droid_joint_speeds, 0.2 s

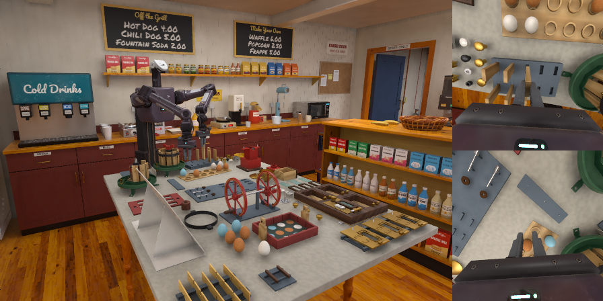R joints 104 34 -134 75 -58 20 -153, 574 -294 171, 0 0 -100, -97 -25 0, 18. L joints 105 23 -124 107 -59 6 -31, 431 85 175, 0 -1 -100, -39 -92 0, 10. Torso joints 859. Base. Camera 1692 -1689 621, -50 84 -22, 86 51 -1

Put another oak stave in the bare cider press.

[0.10, -0.06, 0.15, 0.73, 0.00, -0.34, 0.17, 0.77, 0.52, 0.19, 0.21, 0.07, -0.33, 0.53, -0.11, 1.00, -0.005, 0.000, 0.000, 0.00]
